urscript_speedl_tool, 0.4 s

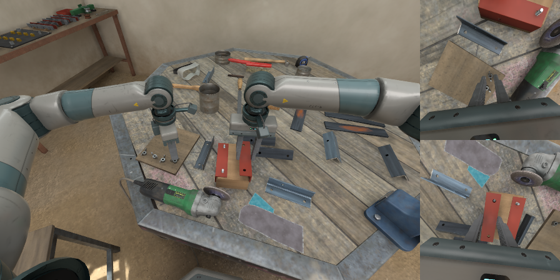R 123 505 393, 1 100 0, -99 1 10, 40. L -134 533 425, 0 100 0, 31 0 -95, 22. Base. Head 11 47. Camera 598, 0 73 68, 100 0 0

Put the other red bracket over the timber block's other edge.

speedl(in_tool([0.000, 0.001, 0.020, 0.00, 0.00, 0.00]), a=5) # right
rq_move(196) # right
speedl(in_tool([0.000, 0.000, 0.000, 0.00, 0.00, 0.00]), a=5) # left
rq_move(211) # left
set_base([0.000, 0.000, 0.000])
set_head([0.00, 0.00])
